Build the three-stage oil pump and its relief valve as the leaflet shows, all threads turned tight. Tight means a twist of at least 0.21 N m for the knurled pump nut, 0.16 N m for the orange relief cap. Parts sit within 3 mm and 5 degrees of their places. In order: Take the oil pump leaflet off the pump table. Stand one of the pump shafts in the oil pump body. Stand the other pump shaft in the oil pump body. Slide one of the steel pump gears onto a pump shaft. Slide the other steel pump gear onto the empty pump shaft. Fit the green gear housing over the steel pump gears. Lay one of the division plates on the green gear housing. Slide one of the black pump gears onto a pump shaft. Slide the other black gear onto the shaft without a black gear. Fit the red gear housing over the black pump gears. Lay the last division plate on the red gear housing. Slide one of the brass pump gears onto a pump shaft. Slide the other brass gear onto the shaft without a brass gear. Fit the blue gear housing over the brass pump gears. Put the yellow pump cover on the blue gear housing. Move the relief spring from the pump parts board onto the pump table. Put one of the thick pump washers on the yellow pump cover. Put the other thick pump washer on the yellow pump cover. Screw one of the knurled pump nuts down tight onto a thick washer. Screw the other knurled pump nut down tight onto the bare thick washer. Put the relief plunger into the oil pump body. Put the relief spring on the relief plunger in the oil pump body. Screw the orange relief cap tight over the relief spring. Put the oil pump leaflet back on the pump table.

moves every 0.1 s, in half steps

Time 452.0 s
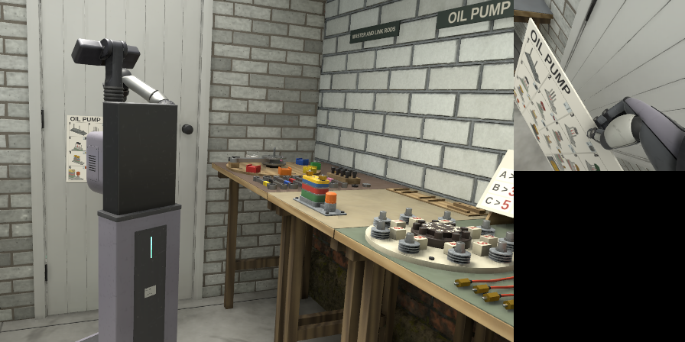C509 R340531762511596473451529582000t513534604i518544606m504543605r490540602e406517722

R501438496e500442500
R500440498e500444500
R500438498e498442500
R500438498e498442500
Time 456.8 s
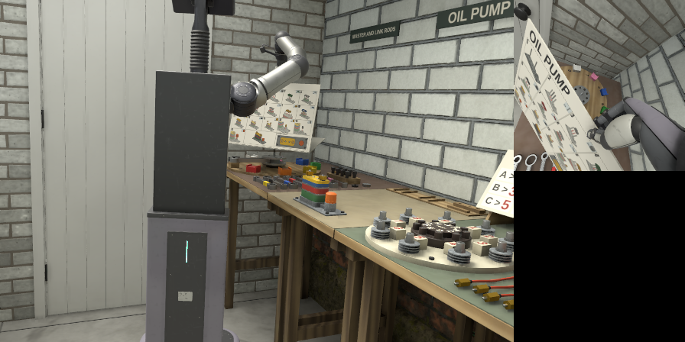C509 R531483758486596474532529590000t512533604i517544606m504542605r489539602e543467681

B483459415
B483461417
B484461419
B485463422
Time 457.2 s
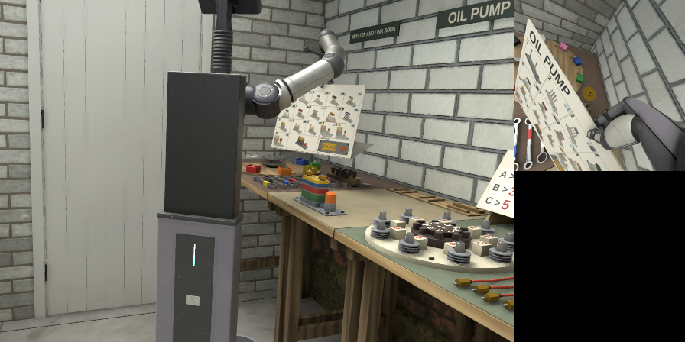C509 R577483727480596479553529580000t512533604i517544606m504542605r489539602e569467650

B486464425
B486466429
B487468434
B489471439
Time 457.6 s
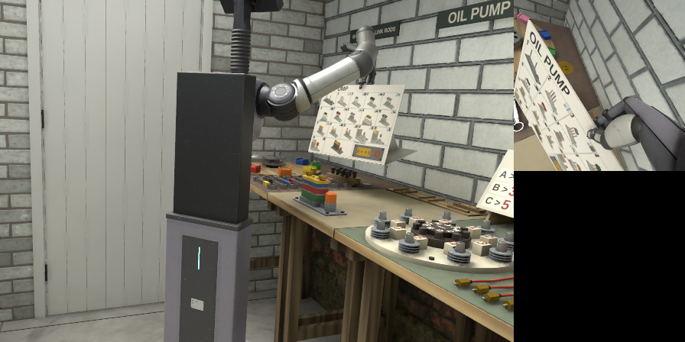C509 R609483693476596483568529567000t512533604i517544606m504542605r489539602e586467619

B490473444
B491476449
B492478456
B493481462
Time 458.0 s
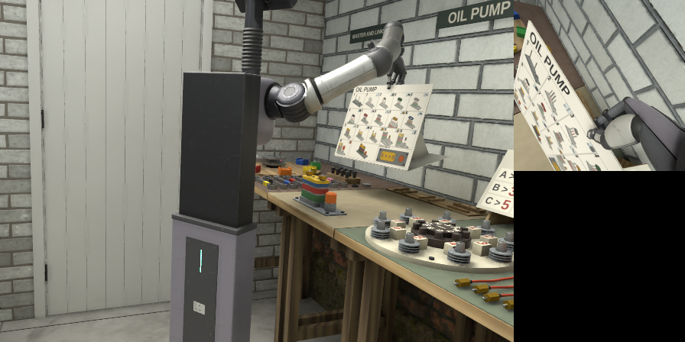C509 R627483664474596487578529556000t512533604i517544606m504542605r489539602e593467595

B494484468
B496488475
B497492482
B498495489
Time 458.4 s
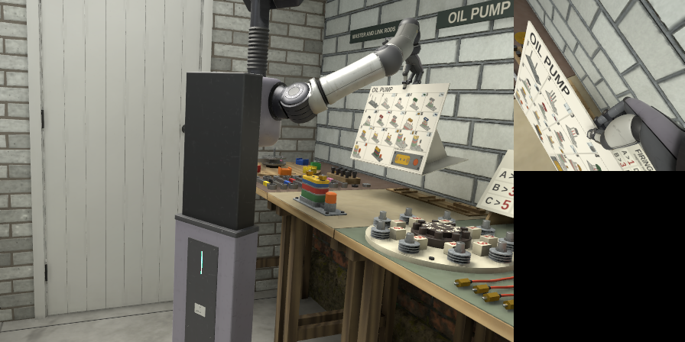C509 R635483649473596490582529549000t512533604i517544606m504542605r489539602e596467582

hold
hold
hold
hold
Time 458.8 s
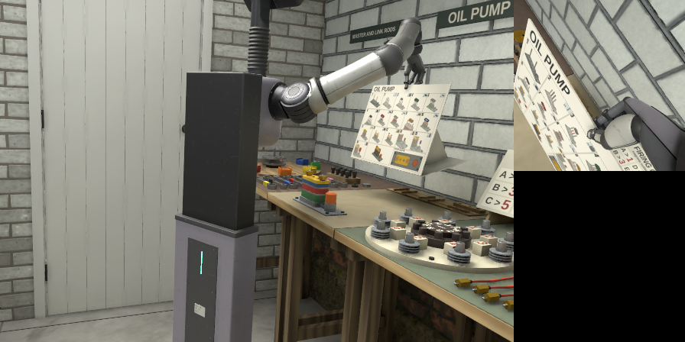C509 R635483648473596489582529549000t512533604i517544606m504542605r489539602e596467581

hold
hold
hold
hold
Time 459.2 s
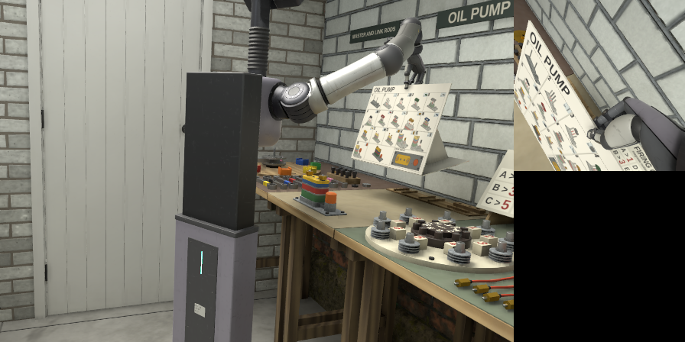C509 R636483647473596490582529549000t512533604i517544606m504542605r489539602e596467581

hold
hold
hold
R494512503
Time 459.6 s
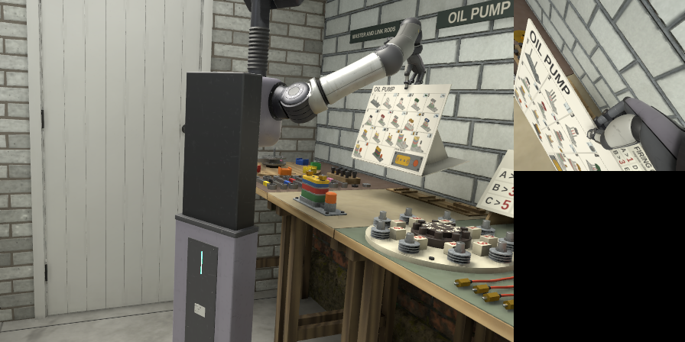C509 R636483647473596490582529549000t512533604i517544606m504542605r489539602e596467581

R493532507500498500500
R490564514
R489592520500496500500
R489612520
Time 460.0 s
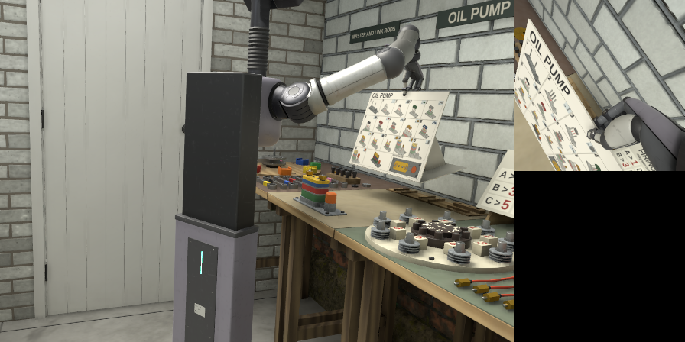C509 R635491649473596489582529550000t512533604i517544606m504542605r489539602e597470579

R489620518500496502500
R490610512498496502500e515544481
R491596508
R495570505
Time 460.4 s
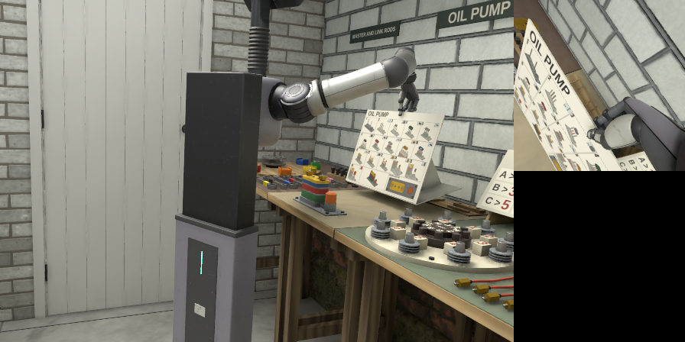C509 R634509651472595488581530551000t512533604i517544606m504542605r489539602e599477576

R496548503500498500500
R496526501
hold
hold
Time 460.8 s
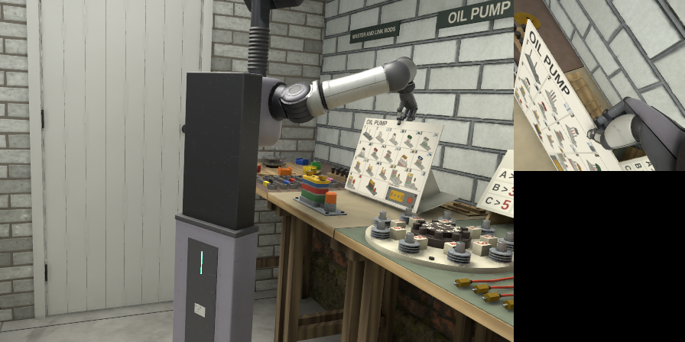C509 R634515652473595488580530552000t512533604i517544606m504542605r489539602e600479575

hold
hold
hold
hold
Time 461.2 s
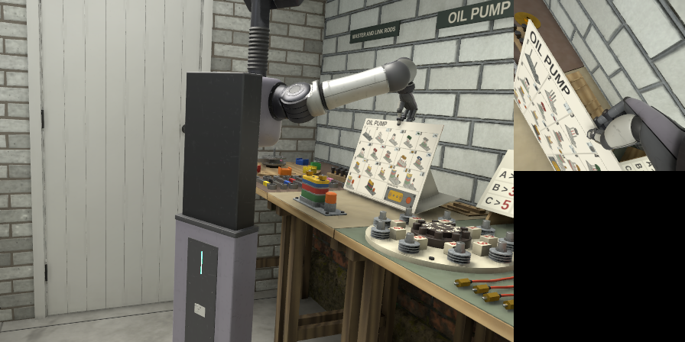C509 R634516652473595488580530552000t512533604i517544606m504542605r489539602e600479575

R498494498
hold
hold
R496498499
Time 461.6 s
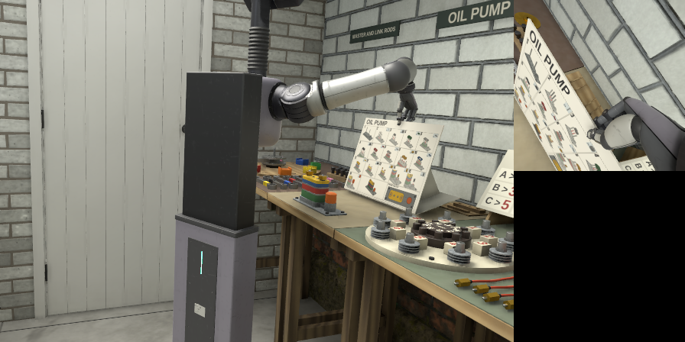C509 R634515651473595488580530552000t512533604i517544606m504542605r489539602e600479575

R496504499
R496508501
R496512501
R496512501t499528485i498478488m500497498r502494497
